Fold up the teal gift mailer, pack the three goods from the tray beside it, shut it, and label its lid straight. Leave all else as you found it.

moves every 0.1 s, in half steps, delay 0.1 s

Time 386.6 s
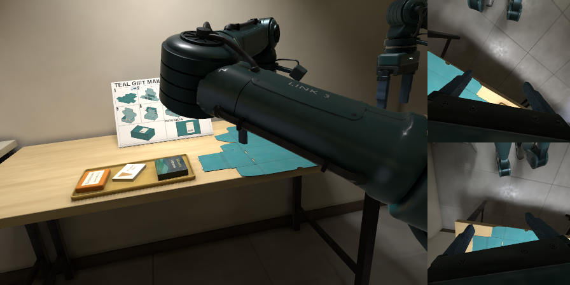C519 R612546423500600500418500443110e686502424 L525550401500600500418500443110e495508334

hold
R500496500 L500496500
R500486500e500486500 L500486500e500486500
R500474500e500472500 L500472500e500472500
R500462500e500462500 L500462500e500462500
R500452500e500458500 L500454500e502458501
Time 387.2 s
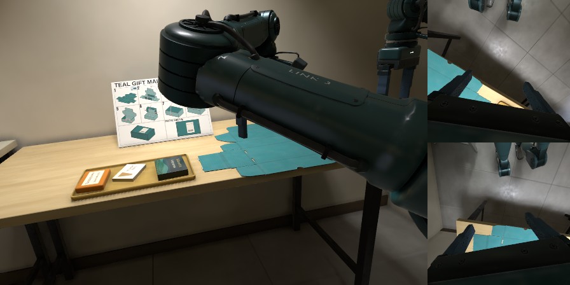C519 R612540423500600500418500443110e686497424 L525545401500600500418500443110e495503334

R500448500e498456499 L500448500e502454501
R500454500e500456500 L500452500e500456500
R500458500e500456500 L500458500e500458500
R500458500e500458500 L500460500e500458500
R500458500e500460500 L500458500e500458500
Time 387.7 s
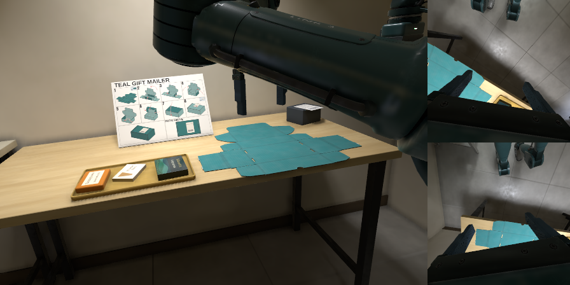C519 R612527423500600500418500443110e686485424 L526532402500600500418500443110e495490334

R500460500e500460500 L500458500e500458500
R500460500e500458500 L500460500e500458500
R500462500e500458500 L500462500e500460500
R500462500e500460500 L500462500e500460500
R500460500e500460500 L500462500e500460500
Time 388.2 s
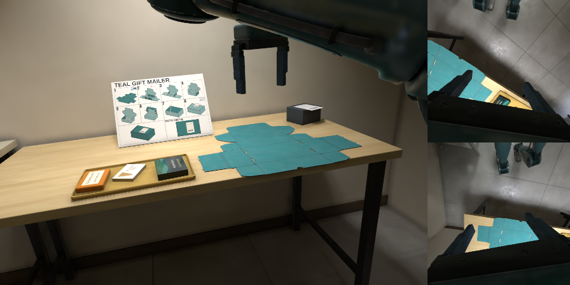C519 R612516423500600500418500443110e686474424 L526521402500600500418500443110e495479334

R500460500e500460500 L500460500e500460500
R500462500e500460500 L500462500e498462499
R500470500e502464501 L500470500e498464499
R500482500e502476501 L500482500e498476499
hold
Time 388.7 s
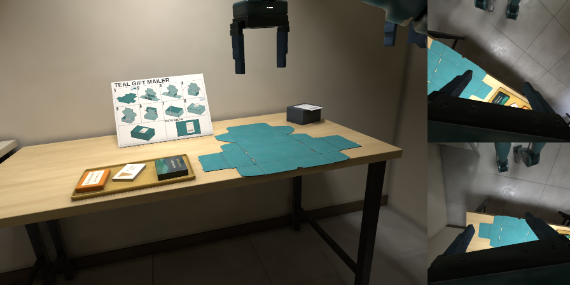C519 R612508423500600500418500443110e686464424 L526512401500600500418500443110e495470334

R500500500
hold
L500498500
hold
B502501498
B511502490
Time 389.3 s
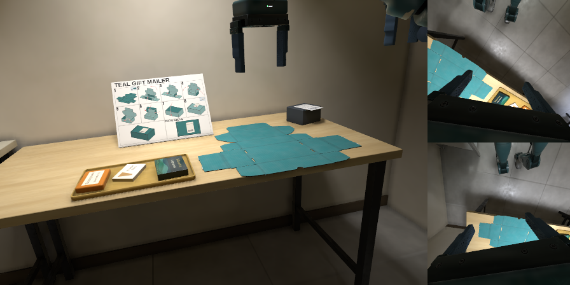C519 R612508423500600500418500443110e686464424 L526512402500600500418500443110e495470334

B524504478
B536507466
B547509456
B555509449
B560509444
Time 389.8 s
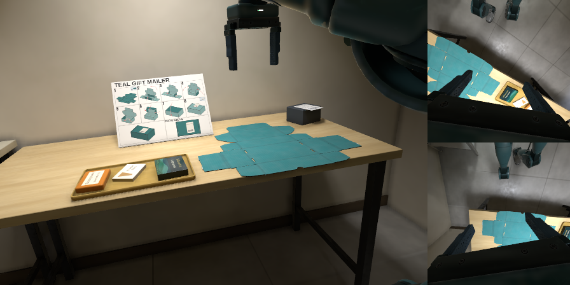C519 R612508435500600501412500452110e685464428 L523512424500600500412500453110e484470365

B562510441
B560510443
B556509447
B550508453
B541507461
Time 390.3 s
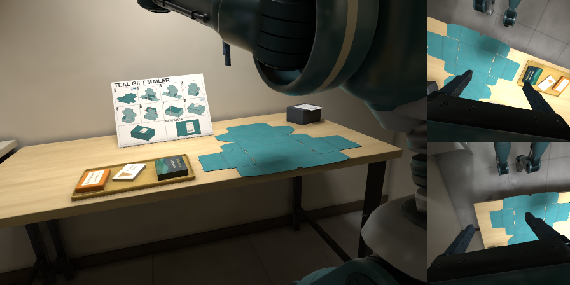C519 R615508457500600500404500472110e685464435 L526512465500600500404500473110e475470415

B530506472
B517504484
hold
hold
hold
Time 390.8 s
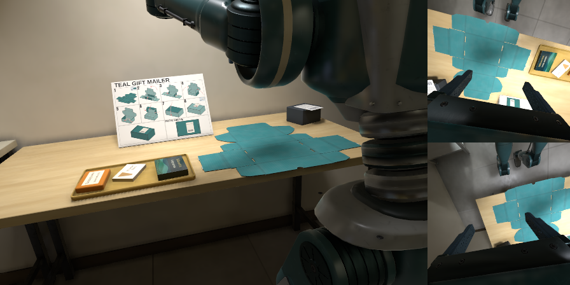C519 R617508465500600500402500479110e685464437 L529513479500600500402500480110e475470429

hold
hold
hold
hold
E505498
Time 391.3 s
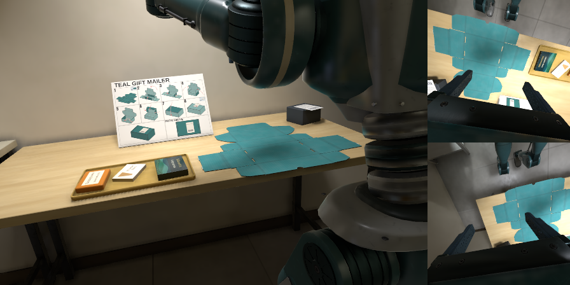C519 R617508465500600500402500479110e685464437 L529512479500600500402500480110e475470428

E521490
E540480
E549476
E538481
hold
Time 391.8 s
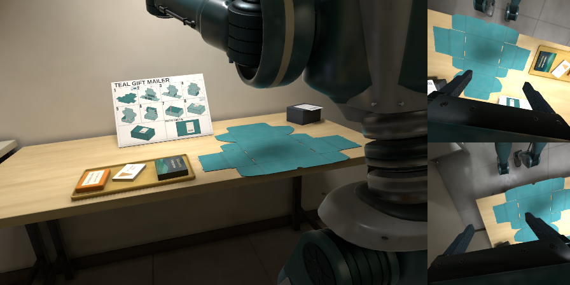C519 R617508465500600500402500479110e685464437 L529512479500600500402500480110e475470428

hold
hold
hold
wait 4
R496502497498504502500
R491504494495508505500
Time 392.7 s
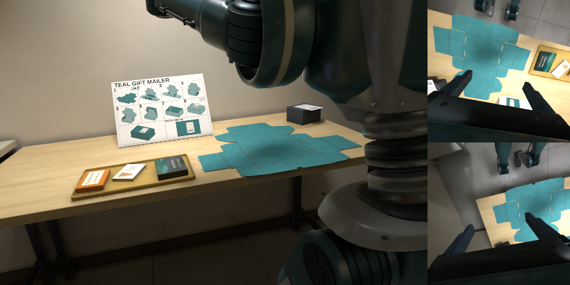C519 R617508465500600500402500479110e685464437 L529512479500600500402500480110e475470428

R485504491491510506500
R482504488488514508500
R476506485486518510500
R473506481481522513500
R468504478477528514500
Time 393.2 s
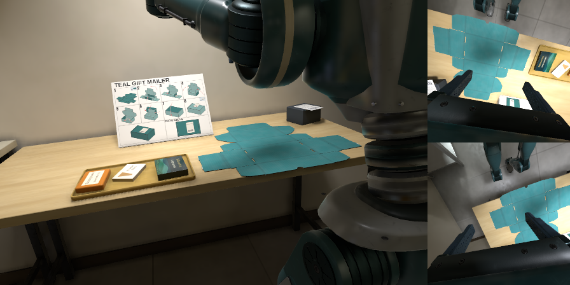C519 R612509462492599490401491493110e685465438 L529512479500600500402500480110e475470428

R464502475473532513500
R458500474467536512500
R454498473463540513500e495518515
R452494473459544512500e497522516
R450488474453546511500e495518515
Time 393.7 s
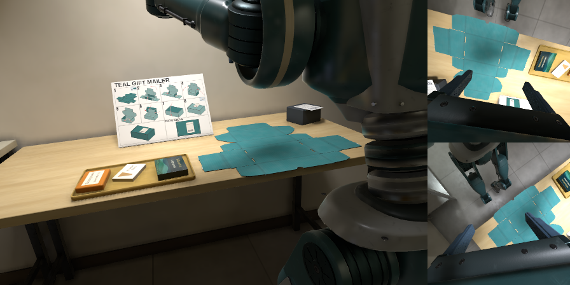C519 R601509455473591468406482530110e683468442 L529512479500600500402500480110e475470428

R446480475448550508500e493516515
R443474479440552505500e493520517
R444468485434554504500e495522515
R444462493429554501500e495522515
R445456502422554495500e493526517
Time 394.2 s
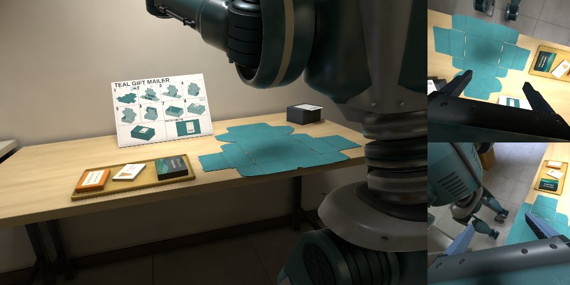C519 R586503449446564445434508575110e682473446 L529512479500600500402500480110e475470428

R445454512414554492500
R446452524408552491500
R450450539400548489500
R455454553395544486500e495536515
R461458568387542484500e495538513
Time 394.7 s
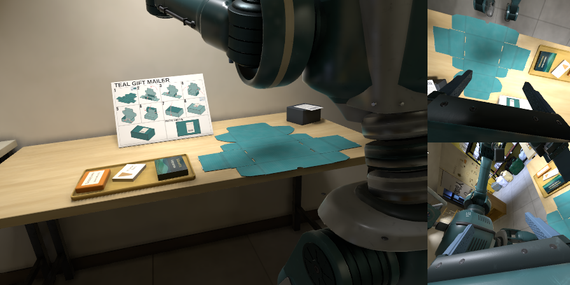C519 R572490456420518442474575560110e679481450 L529512479500600500402500480110e475470428

R468466583381538483500e496536511
R474476595376532487500e494534511
R480490604374526490500e494538511
R486506613369522491500e494538509
R493524621365520494500e495538507
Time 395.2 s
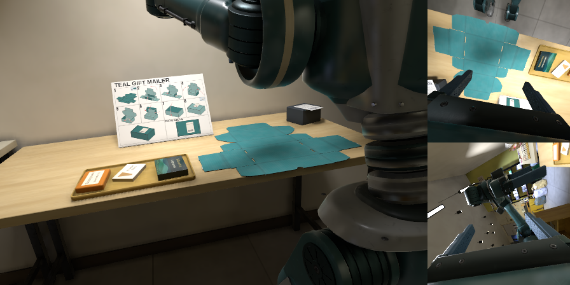C519 R565484481406478474490590458110e677490454 L529512479500600500402500480110e475470428

R498544628360518500500e492542509
R503566631359518504500e490540508
R507596636352522508500
R505630633350526508500
R502652616359530504500
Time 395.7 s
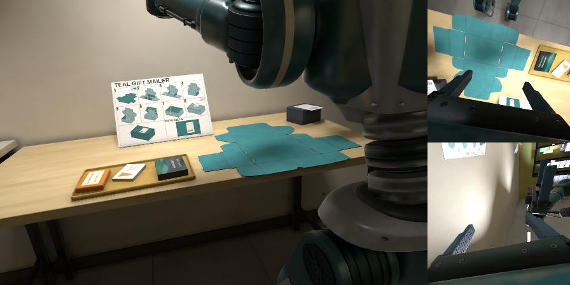C519 R565502516408477531474479406110e674501456 L529512479500600500402500480110e475470428

R500656587381530495500
R495646556406526482500
R496626534430520470500
R499608518448514464500e466514516
R505592507461508460500e469516512
